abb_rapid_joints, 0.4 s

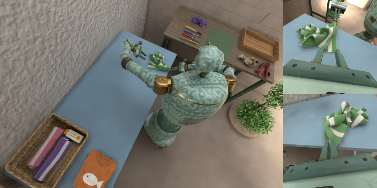R joints 67 45 -93 111 -114 17 -18, 444 -19 44, 23 83 -50, 96 -27 0, 6. L joints 85 47 -91 57 -69 102 -137, 541 262 113, -22 -79 -57, -96 27 0, 36. Torso joints 276. Base. Camera -332 506 1148, 41 -15 -90, -10 -99 12
T_ROB_R: MoveAbsJ [66.8,45.3,-93.1,111.0,-114.2,17.3,-18.1], vmax, fine, tool0;
T_ROB_R: g_MoveTo 6.1;
T_ROB_L: MoveAbsJ [85.0,46.8,-91.0,57.3,-69.2,102.4,-137.4], vmax, fine, tool0;
T_ROB_L: g_MoveTo 36.0;
Set_torso [275.7];
Set_base [0.0,0.0,0.0];

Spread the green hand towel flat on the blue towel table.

T_ROB_R: MoveAbsJ [66.7,45.3,-93.0,111.0,-114.3,17.3,-18.1], vmax, fine, tool0;
T_ROB_R: g_MoveTo 5.5;
T_ROB_L: MoveAbsJ [77.0,49.6,-87.5,64.9,-63.8,92.1,-133.1], vmax, fine, tool0;
Set_base [0.0,0.1,0.0];
